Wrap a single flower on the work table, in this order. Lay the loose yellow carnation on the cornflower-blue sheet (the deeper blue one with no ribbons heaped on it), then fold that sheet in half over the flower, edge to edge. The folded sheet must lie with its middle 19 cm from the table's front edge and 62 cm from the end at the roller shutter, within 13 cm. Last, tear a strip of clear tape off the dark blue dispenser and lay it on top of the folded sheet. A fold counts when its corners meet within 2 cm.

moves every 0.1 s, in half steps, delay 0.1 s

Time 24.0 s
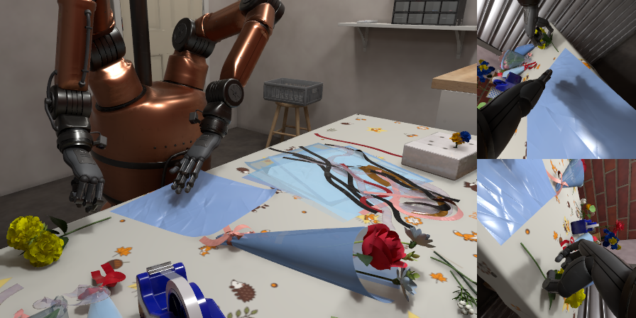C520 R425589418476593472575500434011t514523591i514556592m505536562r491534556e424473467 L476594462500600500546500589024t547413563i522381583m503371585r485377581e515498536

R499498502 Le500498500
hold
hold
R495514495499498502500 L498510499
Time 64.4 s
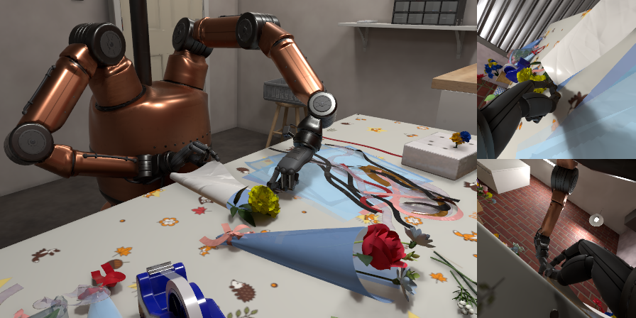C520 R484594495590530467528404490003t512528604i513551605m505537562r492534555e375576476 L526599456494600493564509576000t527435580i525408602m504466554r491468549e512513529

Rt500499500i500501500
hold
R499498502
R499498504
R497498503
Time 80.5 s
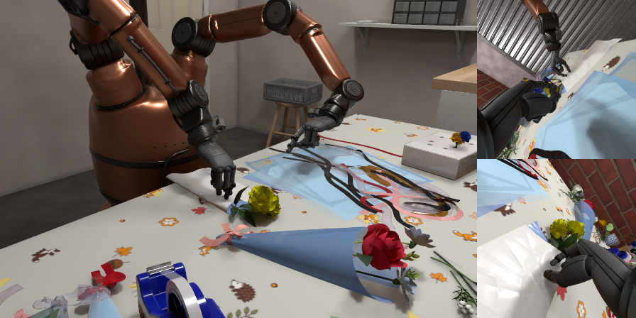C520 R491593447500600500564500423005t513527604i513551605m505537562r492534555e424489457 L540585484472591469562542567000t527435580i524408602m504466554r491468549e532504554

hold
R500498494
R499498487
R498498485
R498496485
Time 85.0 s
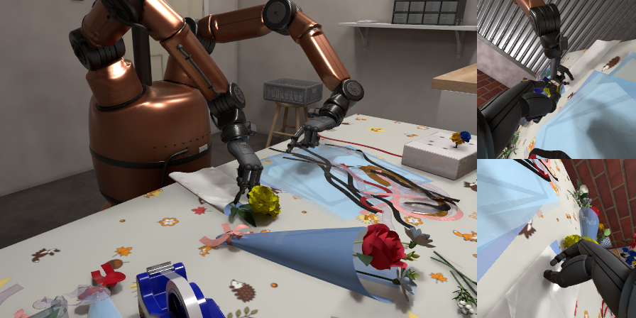C520 R504596454486599491557500418005t513527604i513551605m505537562r492534555e445493465 L540585484472591469562542567000t527435580i524408602m504466554r491468549e532504554

R498500493
R497500495500502500500
hold
hold
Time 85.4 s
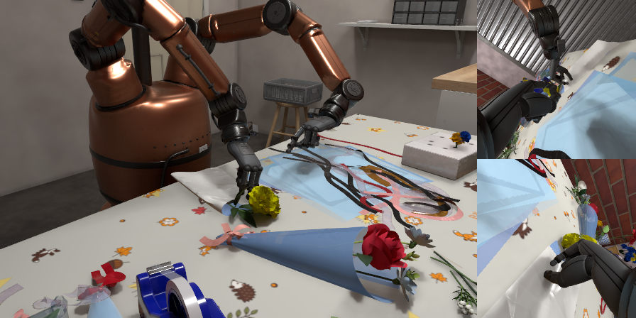C520 R503596453486599491555500416005t512527604i513551606m505537562r492534555e445493465 L540585484472591469562542567000t527435580i524408602m504466554r491468549e532504554

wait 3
R500490500
R499480502i499502500
R496468501i500500499
R488460499503498497500
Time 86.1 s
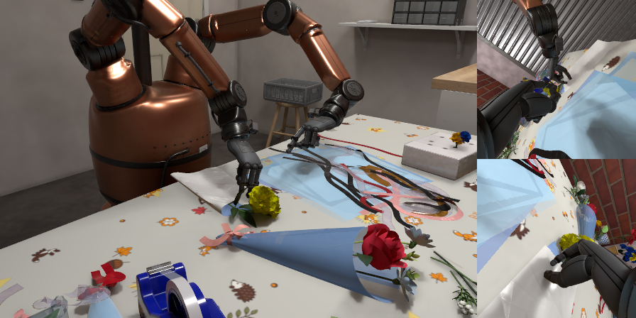C520 R503593454486599491555500417005t512527604i513552606m505537562r492534555e444490466 L540585484472591469562542567000t527435580i524408602m504466554r491468549e532504554

R474456495507492489500
R458456493511488484500
R456460494513488483500
R466468495510488486500
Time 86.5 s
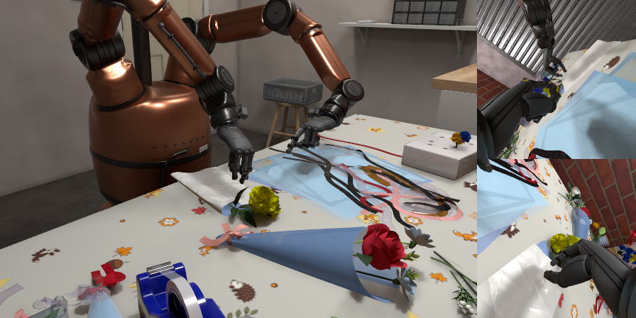C520 R498585453493600495559500419005t512527604i513551605m505537562r492534555e434482465 L540585484472591469562542567000t527435580i524408602m504466554r491468549e532504554

R482482497
R496494501502498499500
hold
hold
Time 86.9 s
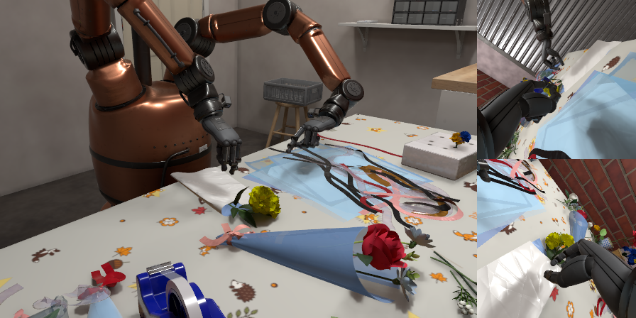C520 R494581452500600500564500423005t512527604i513551605m505537562r492534555e426478464 L540585484472591469562542567000t527435580i524408602m504466554r491468549e532504554

R492498498495496495500t500495500i499505500
R486498498489492487500
R480496499485488479500
R477496502484484477500e445526472
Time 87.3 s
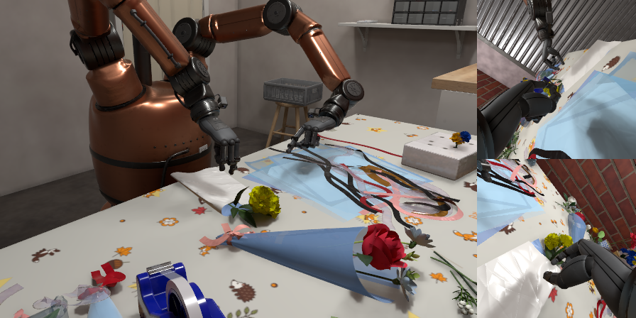C520 R492581452504600496566494425010t512523604i513555605m505537562r492534555e423478463 L540585484472591469562542567000t527435580i524408602m504466554r491468549e532504554

R477494502482482474500
R475494499480482474500
R475496499480482474500
R477496502480482474500
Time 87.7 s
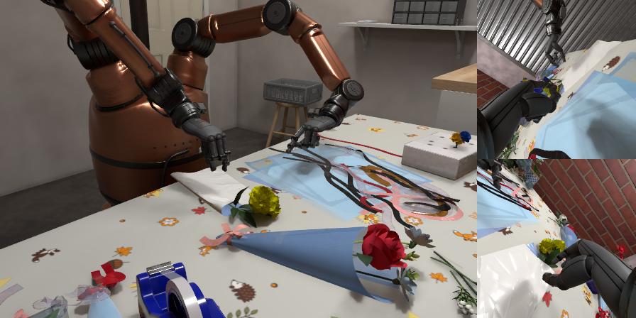C520 R487579451526595482572469438012t512522604i512556605m505537562r492534555e408487456 L540585484472591469562542567000t527435580i524408602m504466554r491468549e531504554

R477496500481482472500
R477496500483482472500
R475496499482482474500
R473496501480482474500
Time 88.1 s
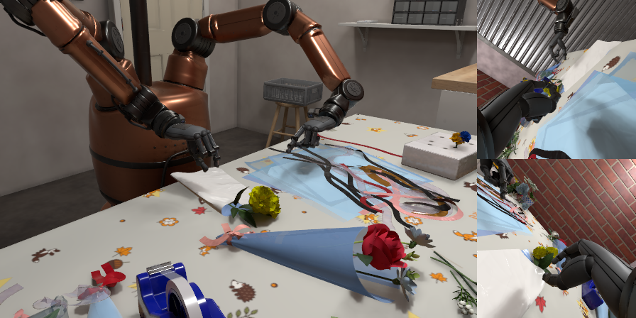C520 R483578451547584475571447454012t512522604i512556605m505537562r492534555e396496453 L540585484472591469562542567000t527435580i524408602m504466554r491468549e532504554

R471500507480482474500
R466504518481482472500
R452508545485484473500
R437514572488488474500
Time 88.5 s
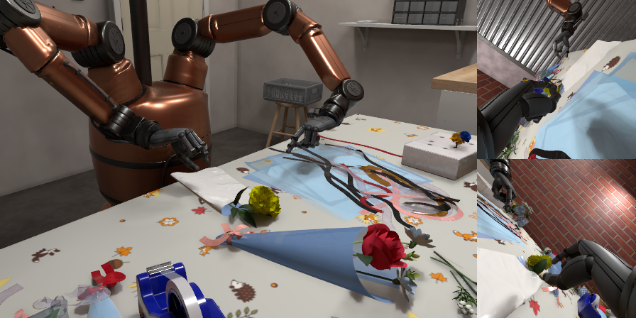C520 R477578453564571471564430470012t512522604i512556605m505537562r492534555e387505452 L540585484472591469562542567000t527435580i524408602m504466554r491468549e532504554

R435516584492488475500
R435518584492488477500e441578517
R436520582490488476500
R442524582492488477500
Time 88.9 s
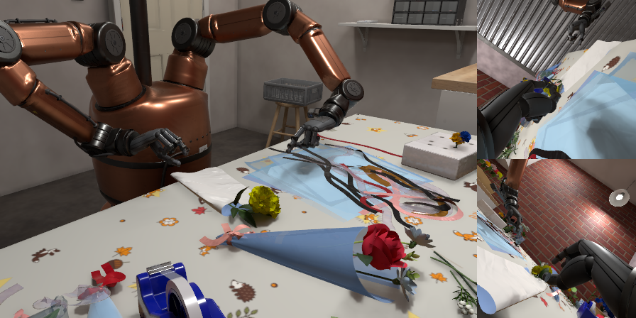C520 R462582472580554473551416482012t512522604i512556605m505537562r492534555e370525455 L540585484472591469562542567000t527435580i524408602m504466554r491468549e532504554

R470534571494490484500
R500544554496494491500
R515542535
R517530521
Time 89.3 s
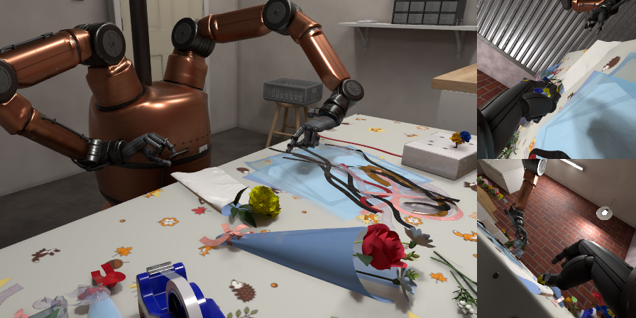C520 R457589486587544475542410488012t512522604i512556605m505537562r492534555e369542459 L540585484472591469562542567000t527435580i524408602m504466554r491468549e532504554

R511516511
hold
hold
hold
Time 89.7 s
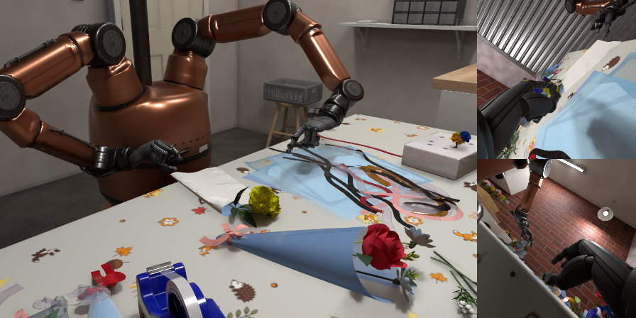C520 R459592488587544476542410488012t512522604i512556605m505537562r492534555e370544459 L540585484472591469562542567000t527435580i524408602m504466554r491468549e532504554

R509516505500498500500
R518532509
R530534512
R538530513
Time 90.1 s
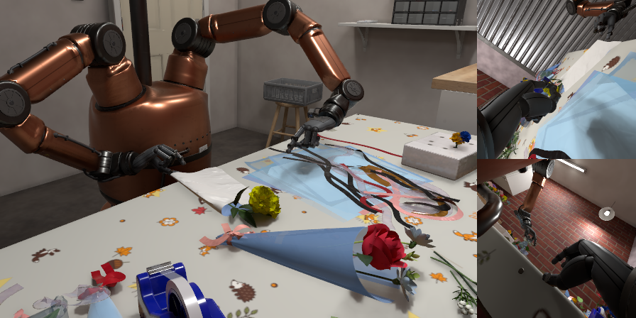C520 R463598490587544476542410489012t512522604i512556605m505537562r492534555e373551460 L540585484472591469562542567000t527435580i524408602m504466554r491468549e532504554

R540518507
R535506499
R523494498
R513484499
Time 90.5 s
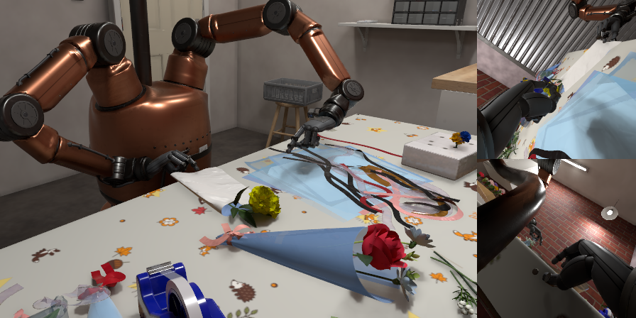C520 R470600490587544476542410489012t512522604i512556605m505537562r492534555e378555460 L540585484472591469562542567000t527435580i524408602m504466554r491468549e532504554

R504476499
R504474501
R508476502
R516478502
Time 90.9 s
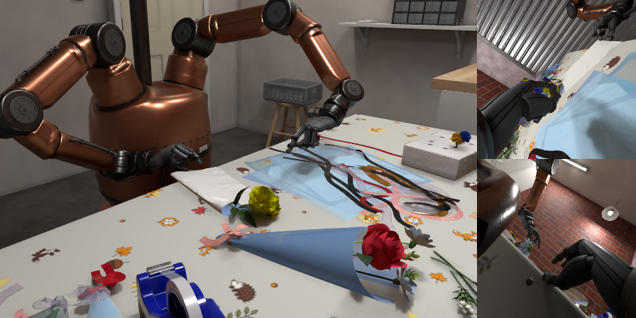C520 R472595490587544476542410489012t512522604i512556605m505537562r492534555e378553458 L540585484472591469562542567000t527435580i524408602m504466554r491468549e532504554

R525484507
R532492513
R535496518
R534498520
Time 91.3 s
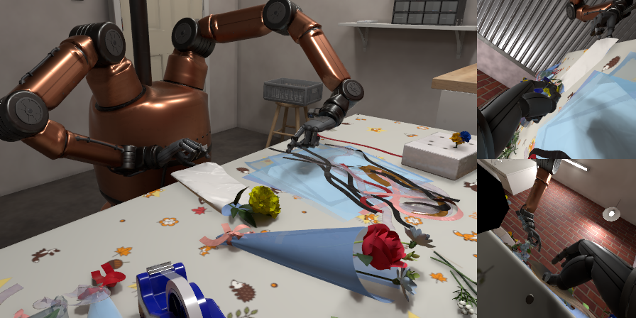C520 R479592493587544476542410489012t512522604i512556605m505537562r492534555e383555458 L540585484472591469562542567000t527435580i524408602m504466554r491468549e532504554

R526498518
R517498513
R509498507
hold
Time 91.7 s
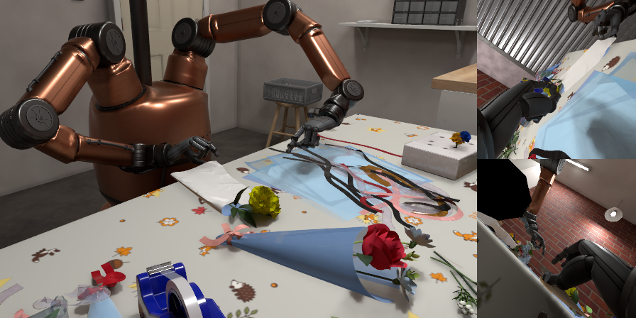C520 R483592496587544476542410489012t512522604i512556605m505537562r492534555e386559459 L540585484472591469562542567000t527435580i524408602m504466554r491468549e532504554

hold
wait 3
R500500500t500505500i500497500
hold
Rt500505500i500497500
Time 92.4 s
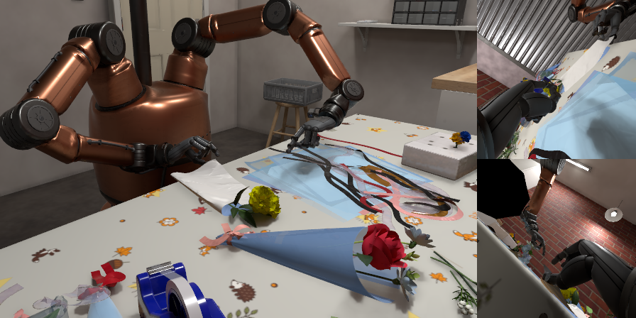C520 R483592496587544476542410489008t512525604i513554605m505537562r492534555e386559459 L540585484472591469562542567000t527435580i524408602m504466554r491468549e532504554

Rt500504500i500496500
Rt500504500
Rt500504500i500496500
Rt500504500i500496500
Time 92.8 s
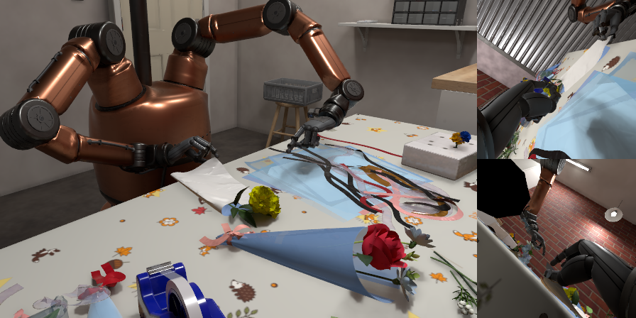C520 R483592496587544476542410489001t512530604i513550605m505537562r492534555e386559459 L540585484472591469562542567000t527435580i524408602m504466554r491468549e532504554

Rt500504500i500496500
Rt500504500i500496500
Rt500504500i500496500
Rt500504500i500496500
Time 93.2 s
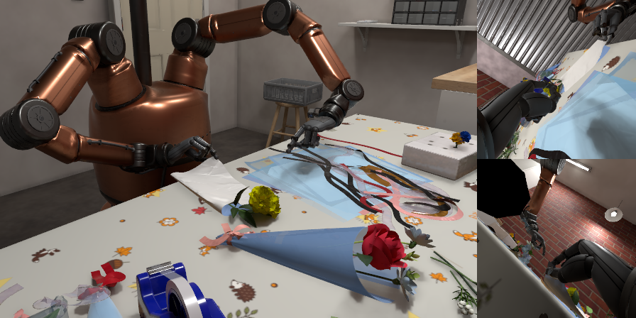C520 R483592496587544476542410489000t512534605i514546606m505537562r492534555e386559459 L540585484472591469562542567000t527435580i524408602m504466554r491468549e532504554

Rt500505500i501495499
Rt500506500i501494499
Rt500506499i501494498
hold
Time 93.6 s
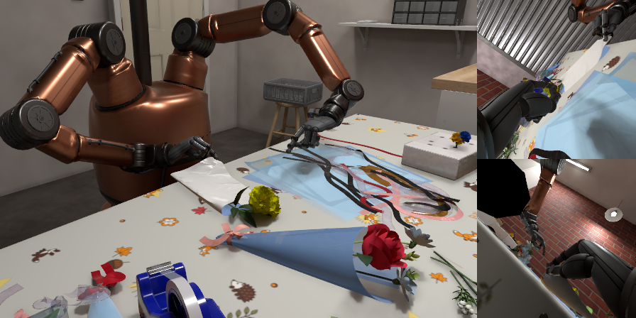C520 R483592496587544476542410489000t512535606i514545606m505537562r492534555e386559459 L540585484472591469562542567000t527435580i524408602m504466554r491468549e532504554

Rt502509498
R498496499503500497500t502510497i501494498m500500498r500500498
R495484496507500489500m500500497
R489472495511500482500r500500497
R484464491515500475500m500500497
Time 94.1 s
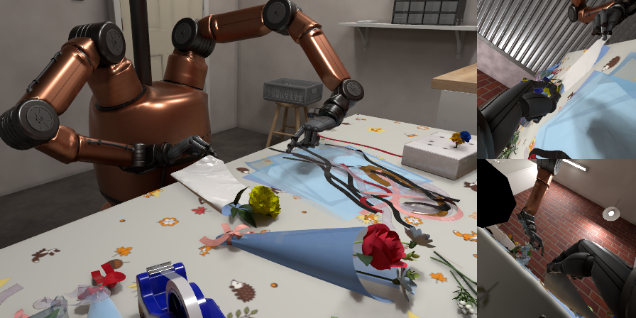C520 R483590495589540478537408485000t511537605i514545606m505537560r492534554e385559459 L540585484472591469562542567000t527435580i524408602m504466554r491468549e532504554

R480460488518500472500
R477458485519500470500r500501499
R472460482520500466500r500501499
R470464479520500466500
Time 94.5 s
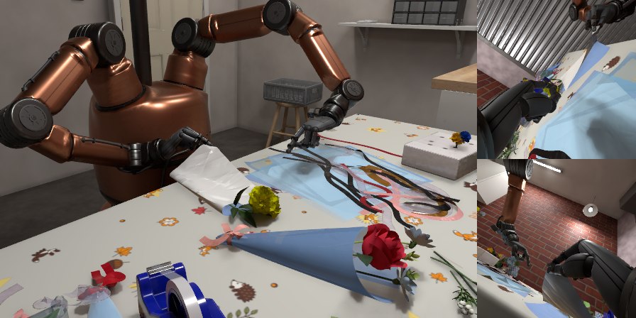C520 R479582493595525482520405474000t511537605i514545606m505537558r492534552e382558460 L540585484472591469562542567000t527435580i524408602m504466554r491468549e532504554

R467468478521500468500
R465472478519500470500
R465476478519500470500
R465480478519500470500
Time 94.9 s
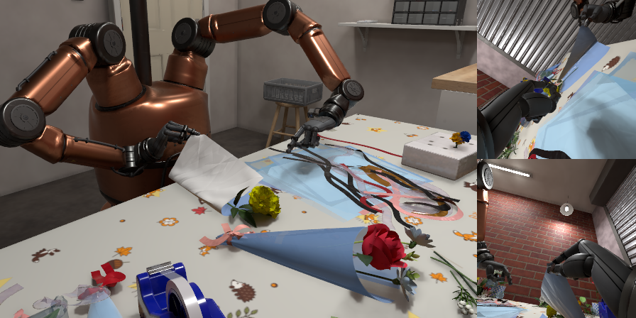C520 R471573488599501484494409458000t511537605i514545606m505537558r492535551e376559462 L540585484472591469562542567000t527435580i524408602m504466554r491468549e532504554

R468484481518502472500
R472488482515502477500
R479492486511500482500
R489496493
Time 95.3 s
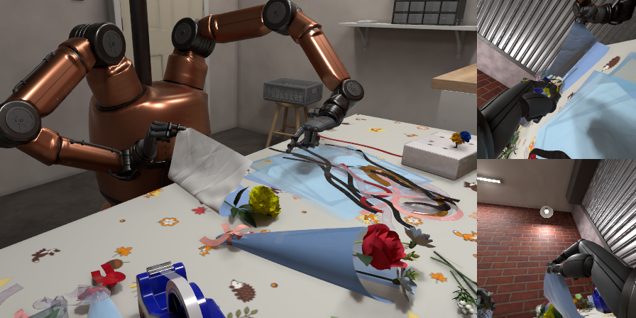C520 R464569484597486483479417448000t511537605i514545606m505537558r492535551e374560464 L540585484472591469562542567000t527435580i524408602m504466554r491468549e532504554

R496498499
hold
hold
hold
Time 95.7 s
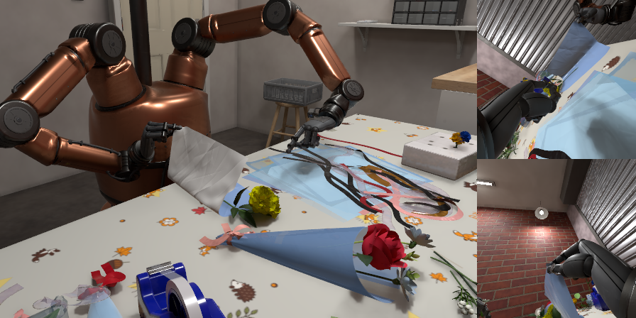C520 R463569483597482483476419446000t511537605i514545606m505537558r492535551e373560464 L540585484472591469562542567000t527435580i524408602m504466554r491468549e532504554

hold
R493498494505500491500
R485496486509500484500e482516520
R484496481509500484500e475518524
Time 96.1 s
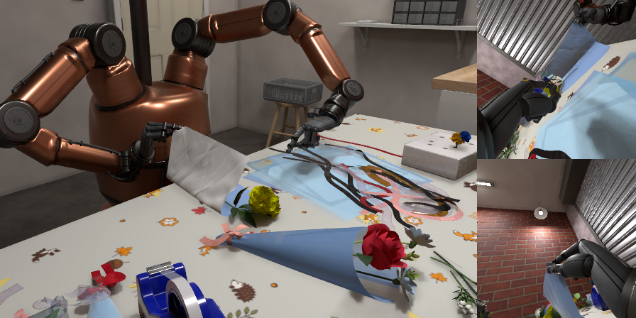C520 R462568482596478482472422444000t511537605i514545606m505537558r492535551e372562466 L540585484472591469562542567000t527435580i524408602m504466554r491468549e532504554

R487496480508500488500e483512518
R497498481507500491500e493506509
R502500484
R503500488501502498500
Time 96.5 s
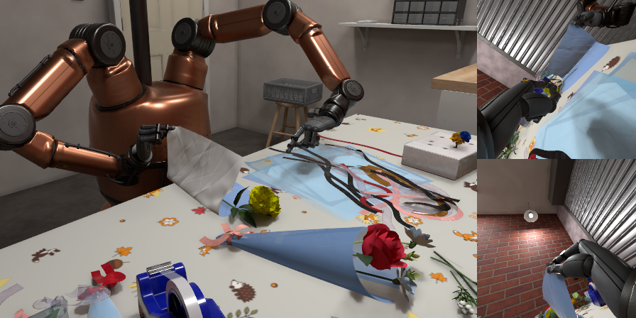C520 R460568478594471481466427440000t511537605i514545606m505537558r492535551e369563468 L540585484472591469562542567000t527435580i524408602m504466554r491468549e532504554

R502498492
R502500499500500500500
R502500501
hold
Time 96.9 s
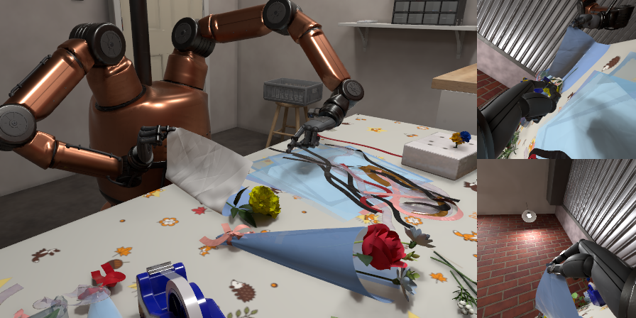C520 R460568476594471480465428441000t511537605i514545606m505537558r492535551e370563468 L540585484472591469562542567000t527435580i524408602m504466554r491468549e532504554

hold
hold
hold
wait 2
R498498501 L480504490502500499500
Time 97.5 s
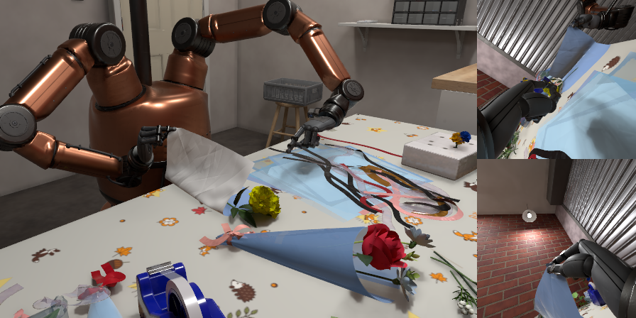C520 R461568476594471480465428441000t511537605i514545606m505537558r492535551e370563468 L540585484472591469562542567000t527435580i524408602m504466554r491468549e532504554

R495498503 L459510476505500495500
R493498504 L442514463508500492500
R495498505 L431518458511498491500
R496498505 L423520454511498491500
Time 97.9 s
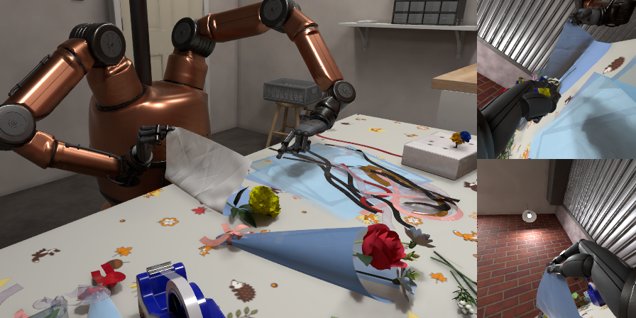C520 R460567477594471480465428440000t511537605i514545606m505537558r492535551e369563468 L532587480475593473563537568000t527435580i524408602m504466554r491468549e529501550

R497498503501500498500 L422522453511500491500
R497500503 L433526459508500492500e464500457
R497500503 L451530468504500495500
R497498503 L467534478
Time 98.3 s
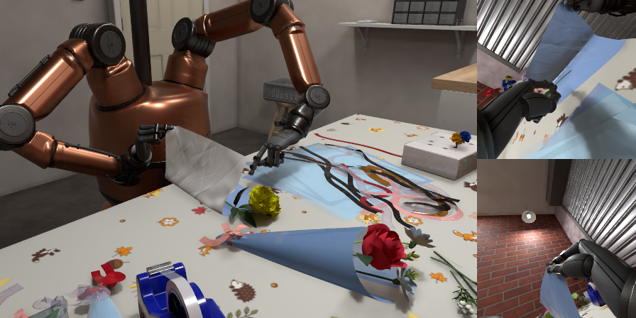C520 R459567477593470480464428440000t511537605i514545606m505537558r492535551e369564469 L515593469482596481565527571000t527435580i524408602m504466554r491468549e520500540

R497498503 L480530484501500498500
L486524490
R498498501 L491516493
L497508497
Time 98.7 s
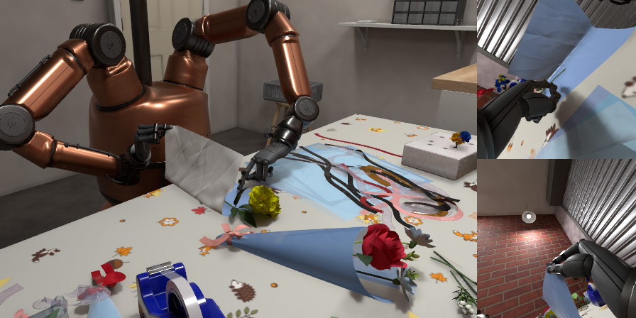C520 R458567478593470480464428440000t511537605i514545606m505537558r492535551e368563469 L510600466483597481565526571000t527435580i524408602m504466554r491468549e519505537

R499500502
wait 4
L500500500
hold
hold
hold
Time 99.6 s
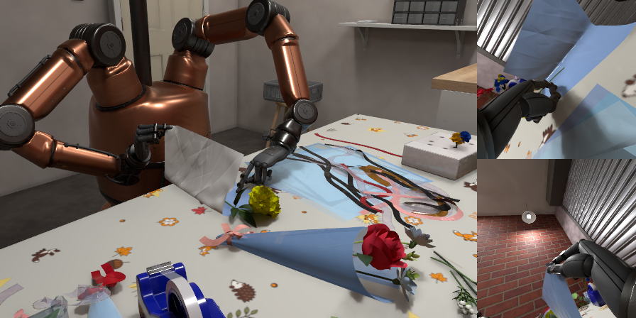C520 R458567478593470480464428440000t511537605i514545606m505537558r492535551e368563469 L510600466483597481565526571000t527435580i524408602m504466554r491468549e519505537

hold
hold
L500502500
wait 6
L498500499
hold
hold
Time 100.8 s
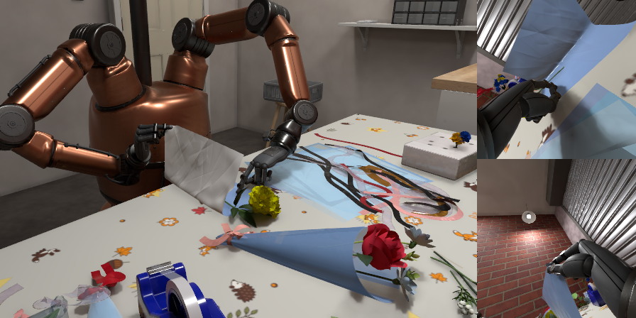C520 R458567478593470480464428440000t511537605i514545606m505537558r492535551e368563469 L510601466483597481565526571000t527435580i524408602m504466554r491468549e519505537

hold
hold
L504500495500504500500
L505500489500506500500
L505500489500506500500
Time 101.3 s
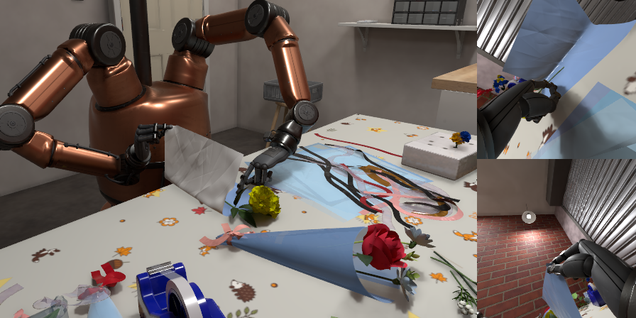C520 R458567478593470480464428440000t511537605i514545606m505537558r492535551e368563469 L511601464482597481567526570000t527435580i524408602m504466554r491468549e518507536

L505498489500508500500
L505498489500508500500
L503500488500506500500
hold
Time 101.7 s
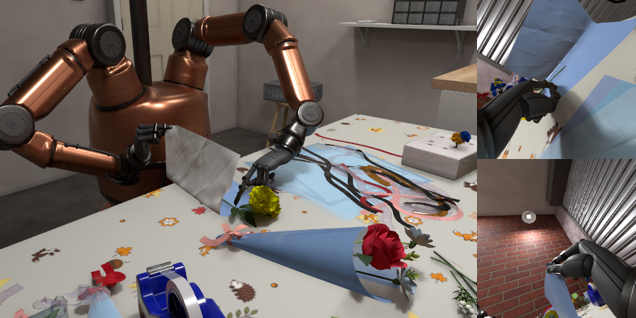C520 R458567478593470480464428440000t511537605i514545606m505537558r492535551e368563469 L512601462481597482570526566000t527435580i524408602m504466554r491468549e517510534

L501498496
hold
L500500500
hold
hold
